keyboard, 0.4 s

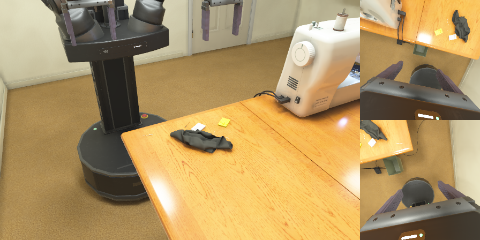R -268 290 861, 0 100 0, -91 0 -42, 110. L 133 307 941, 1 100 -1, -90 0 -44, 105. Camera 541, -1 57 82, 100 1 0

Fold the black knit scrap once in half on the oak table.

R> a16 w9 L> a15 f28 s63 k4 q10 l5 x58
